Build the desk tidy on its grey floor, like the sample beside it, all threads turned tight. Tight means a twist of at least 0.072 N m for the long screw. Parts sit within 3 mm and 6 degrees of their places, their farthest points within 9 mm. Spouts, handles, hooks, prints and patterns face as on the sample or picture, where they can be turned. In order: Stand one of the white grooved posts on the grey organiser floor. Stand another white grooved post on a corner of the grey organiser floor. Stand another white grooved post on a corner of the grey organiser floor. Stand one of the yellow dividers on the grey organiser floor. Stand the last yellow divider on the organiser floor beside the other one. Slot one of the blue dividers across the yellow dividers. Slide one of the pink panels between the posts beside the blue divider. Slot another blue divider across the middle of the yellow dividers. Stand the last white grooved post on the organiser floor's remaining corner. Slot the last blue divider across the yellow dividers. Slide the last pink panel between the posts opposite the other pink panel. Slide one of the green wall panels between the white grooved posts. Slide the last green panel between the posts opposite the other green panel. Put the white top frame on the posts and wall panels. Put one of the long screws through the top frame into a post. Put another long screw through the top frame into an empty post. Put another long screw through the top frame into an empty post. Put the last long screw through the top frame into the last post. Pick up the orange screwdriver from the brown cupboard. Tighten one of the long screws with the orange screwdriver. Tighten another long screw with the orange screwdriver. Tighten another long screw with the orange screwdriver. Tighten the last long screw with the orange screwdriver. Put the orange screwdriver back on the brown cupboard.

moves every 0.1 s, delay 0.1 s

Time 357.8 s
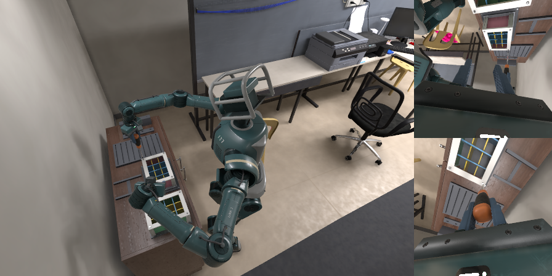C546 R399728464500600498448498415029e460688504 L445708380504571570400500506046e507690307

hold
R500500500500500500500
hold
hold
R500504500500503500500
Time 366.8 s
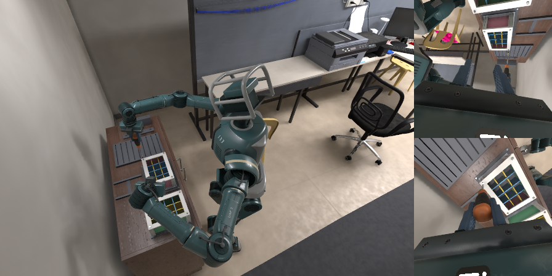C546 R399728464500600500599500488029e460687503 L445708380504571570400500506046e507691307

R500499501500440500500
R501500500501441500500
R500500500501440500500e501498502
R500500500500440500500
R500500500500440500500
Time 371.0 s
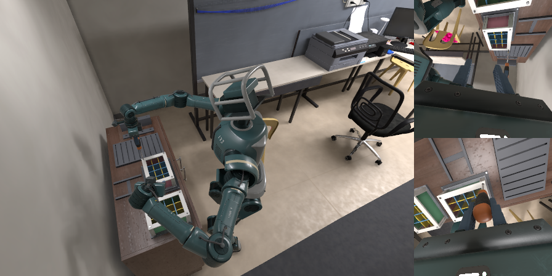C546 R399731464498600499477501597029e460689506 L445708380504571570400500506046e506691307

R500500500500514500500
R500500500501510500500
R500500500500508500500e500496500
R500500501500507500500
R500500501500507500500
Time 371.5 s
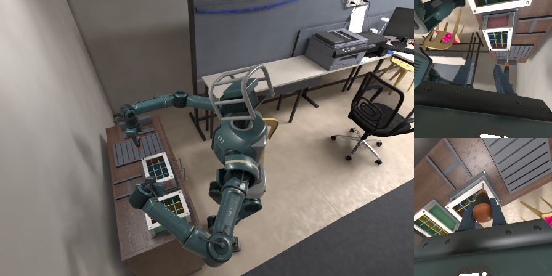C546 R399731464498600499502501600029e460689505 L445708380504571570400500506046e506691307

R500500500501507500500
R500500500501507500500
R500500500501507500500
R499500501500507500500
R500500501500507500500
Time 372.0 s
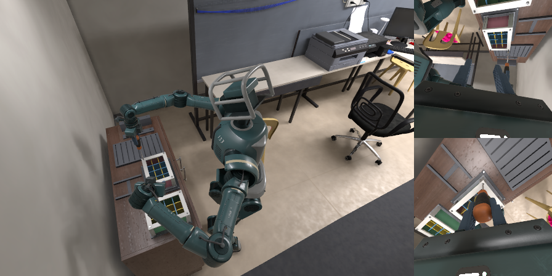C546 R399731464498600500514501599029e460689505 L445708380504571570400500506046e507691307

R500500500500507500500
R500500500501507500500
R500500500501507500500
R500500500500498500500
R500500501
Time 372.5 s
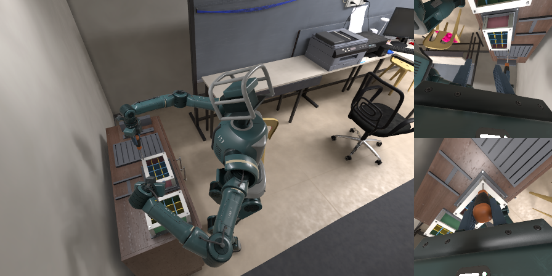C546 R399731464498600500526501597029e460689505 L445708380504571570400500506046e507691307

hold
hold
hold
R500492500500499500500
R500484500500497500500
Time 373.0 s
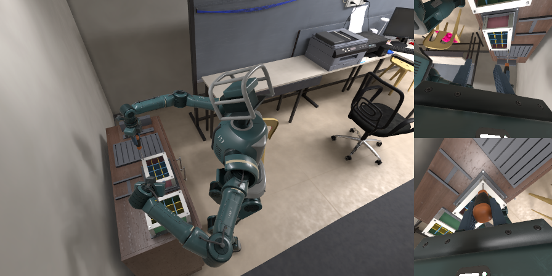C546 R399731464498600499522501598029e460689505 L445708380504571570400500506046e507691307

R501479500500494500500
R503479501500489500500
R508484503500476500500
R513490505500462500500
R517495507500452500500e504499522
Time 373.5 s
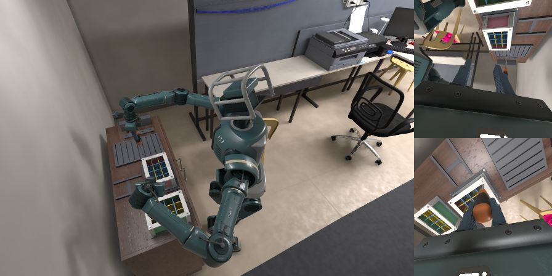C546 R401721465498600499493501600029e461685506 L445708380504571570400500506046e507691307

R518498508500447500500e504500522
R519499508500444500500e505501522
R519500508501444500500e505502520
R519500508501445500500e506503520
R519500508500445500500e507498520
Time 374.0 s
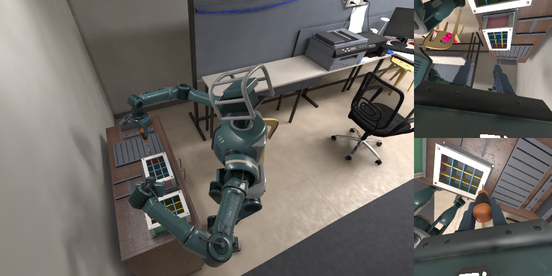C546 R410720468498600498418500557029e464685517 L445708380504571570400500506046e507691307

R519499508500444499500e509495520
R519499509500444499500e508498518
R519500508500444500500e508498517
R519500508500444500500e508494515
R518499508501447500500e508496514
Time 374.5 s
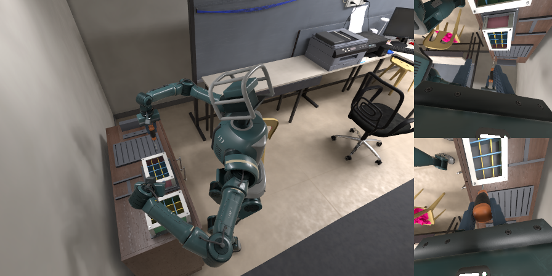C546 R421720473500600497414499450029e468684527 L445708380504571570400500506046e507691307

R516499507500451500500e506501512
R512499506500463500500e504502509
R508500504500476499500e504497506
R504500502500488499500
hold
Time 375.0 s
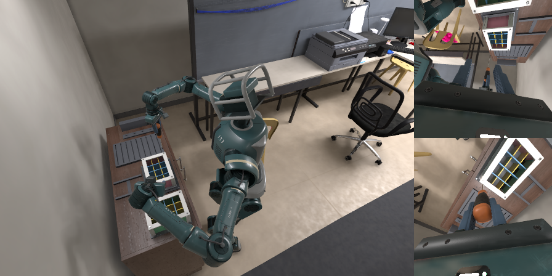C546 R428720476501600498465499406029e471683533 L445708380504571570400500506046e507691307

hold
hold
R500506499500489501500
R501513499500478501500
R501517499500474500500
R500518500500476500500
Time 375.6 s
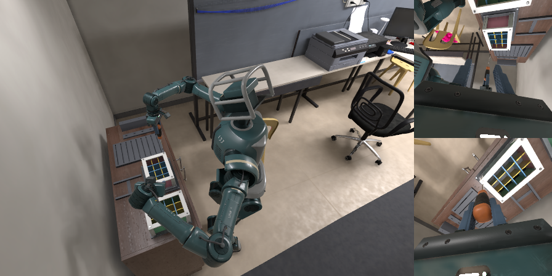C546 R428722475501600498482499402029e471685534 L445708380504571570400500506046e507691307

R500516500
R500513500500502500500
R500507500500519500500e501500502
R500503500500531500500e501496501
R500501501500543500500
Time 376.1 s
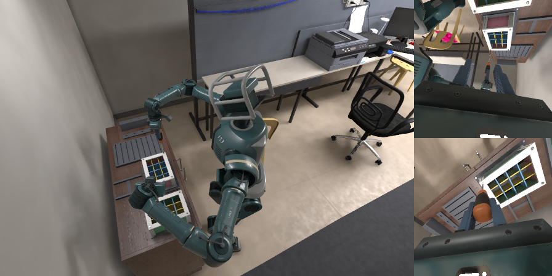C546 R428730475501600499491499400029e471688534 L445708380504571570400500506046e507691307

R500501501500551500500
R500501501500555500500
R500501500500556500500e502496502
R500501500500556500500
R500501500500556500500
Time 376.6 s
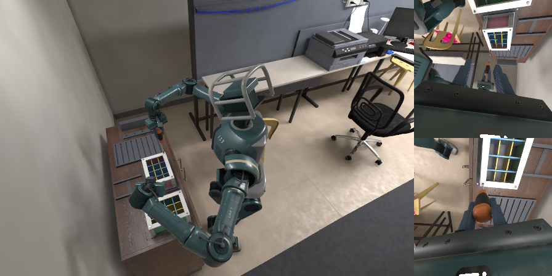C546 R428730475500600498415499447029e472687535 L445708380504571570400500506046e507691307

R500501500500556500500e501497501
R500501500500555500500
R500501500500555500500e502493501
R500502500500556500500
R500502500500556501500
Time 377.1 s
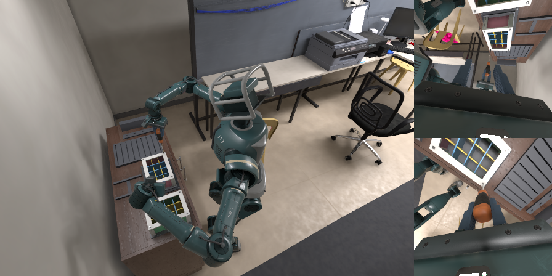C546 R428730475499600498411500545029e472684536 L445708380504571570400500506046e507691307

R500502500500555500500
R499502500500556500500e500494498
R499502500500556500500
R500502500500556500500
R500502500501556500500
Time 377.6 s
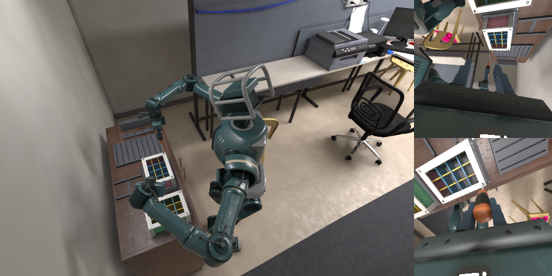C546 R428730475498600499493501600029e473682535 L445708380504571570400500506046e507691307

R500502500501555500500e500493497
R500502501500555500500
R500502501500556500500
R499502501501556500500
R499502500501556500500
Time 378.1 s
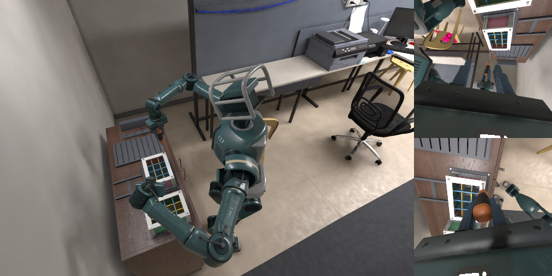C546 R428730475499600500582501558029e473679535 L446708380504571570400500506046e507691307

R500501501501552500500e501493498
R500497501501533500500
R500493501500509500500
R500491501501478500500
R500494500500453500500
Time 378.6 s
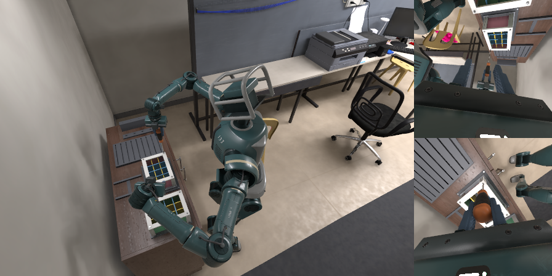C546 R428729475500600500600500491029e473677534 L445708380504571570400500506046e507691307

R500497499500442500500e499504501
R500499500500441500500
R500500500500440500500
R500500500500441499500e500505502
R500499500500441500500
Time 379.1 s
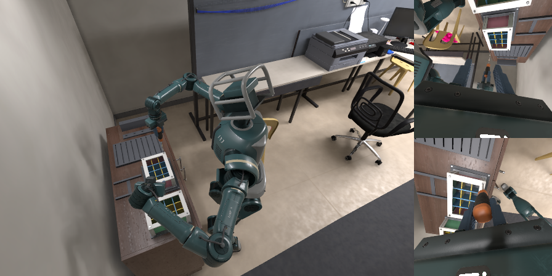C546 R428727475498600500561501579029e473680535 L445708380504571570400500506046e507691307

R500500500500440500500
R500500500500440500500e500505502
R500500500500441500500
R500499500500441500500
R500500500501440500500e499505500
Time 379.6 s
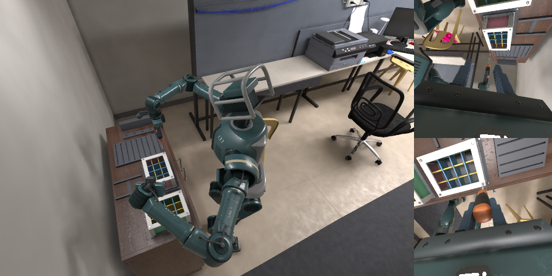C546 R428727475498600498457501590029e473682535 L445708380504571570400500506046e507691307

R499500500500440500500
R500500500500440500500e499502499
R500500500500441500500
R500499500500441501500
R500500500500440500500
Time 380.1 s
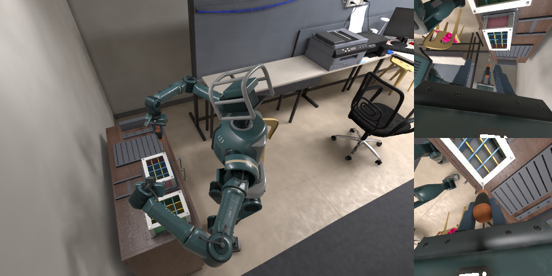C546 R428727475499600497400499503029e472685535 L445708380504571570400500506046e507691307

R500500500500440500500e499502499
R499500499500440500500
R499499499500441500500
R500501500500441500500e499503499
R500504500500445501500
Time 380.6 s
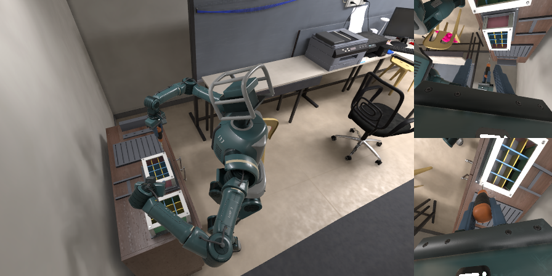C546 R428727475501600498453498412029e471687534 L445708380504571570400500506046e507691307

R500507500500468501500
R500509500500495500500
R500506500500517500500
R500502500500531500500
R500501500500543500500e501497501
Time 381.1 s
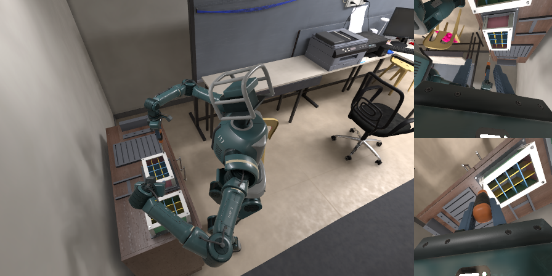C546 R428730475501600498490499401029e471689535 L445708380504571570400500506046e507691307

R500501501500551500500
R500501501500555500500
R500501500500555500500e502495502
R500501500500555500500
R500501500500556500500
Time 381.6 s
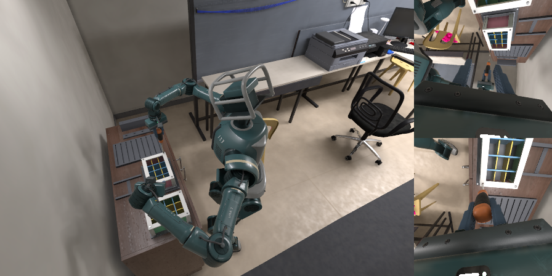C546 R428730476500600498415499447029e471688535 L445708380504571570400500506046e507691307

R500501500500556500500
R500501500500555500500e502496502
R500501500500556501500
R500501500500556501500
R499501500500555500500
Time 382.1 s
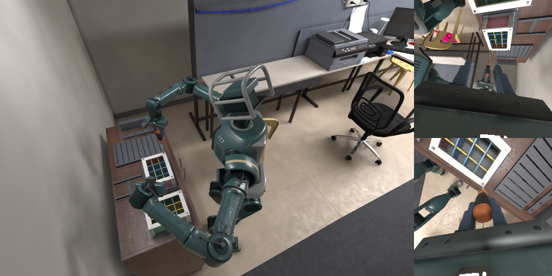C546 R428730476499600498407500537029e472686536 L445708380504571570400500506046e507691307

R499501500500555500500e501495500
R500501500500555501500
R500501500500556501500
R499501500500556500500e500494498
R499501500500556500500
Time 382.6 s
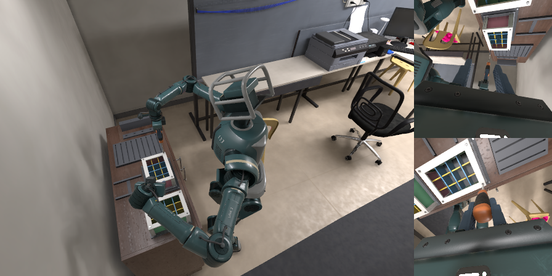C546 R429730475498600499483501599029e472684536 L445708380504571570400500506046e507691307

R499501500501556500500
R500501500501555501500
R500502501500555501500e501496500
R499502501500556500500
R499502501500556500500
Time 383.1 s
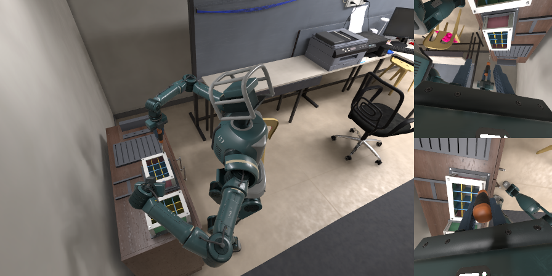C546 R429730475499600500582501557029e472681535 L445708380504571570400500506046e507691307

R499502500501552500500e500495498
R500502500501532500500
R500502501501512500500
hold
hold
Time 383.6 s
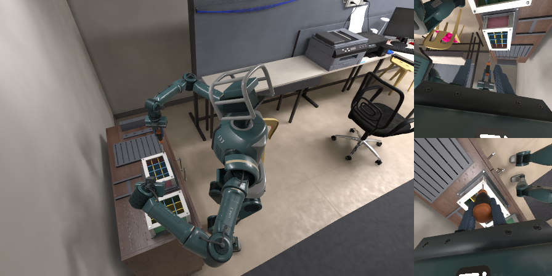C546 R428730475500600500599500490029e472680534 L445708380504571570400500506046e507691307

R500497500
R500492500501495500500
R500490500500475500500
R500493500500453501500e500500500
R500498501500442500500e500502501
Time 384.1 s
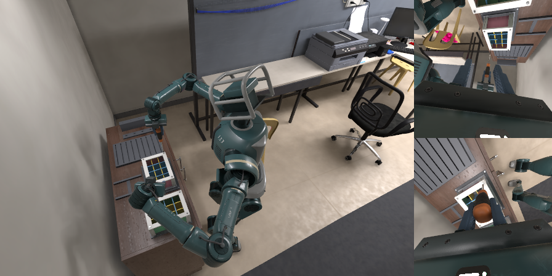C546 R428727475500600500599500514029e472679534 L445708380504571570400500506046e507691307

R500499500500441500500
R500500500500441500500
R500500500500440500500e500505502
R500499500500440500500
R500499500500441500500
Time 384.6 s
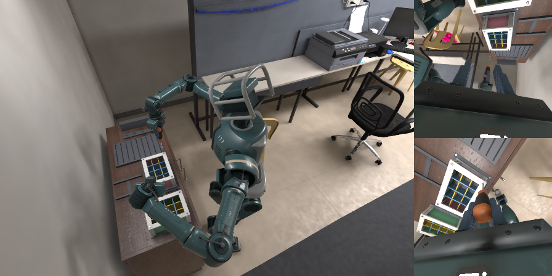C546 R428727475498600499532501595029e472681535 L445708380504571570400500506046e507691307

R500500500501441500500e500503501
R500500500501440500500
R500499500500440500500
R499500500500441500500
R499500500500440500500e500503501
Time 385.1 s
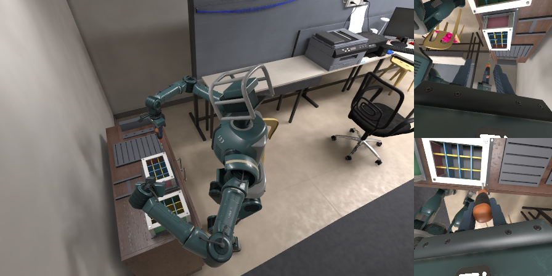C546 R428727475498600498430500572029e472684535 L445708380504571570400500506046e507691307

R500500500500440500500
R500500500500441501500
R500500500500441501500e499503499
R500499500501440500500
R500499499501440500500
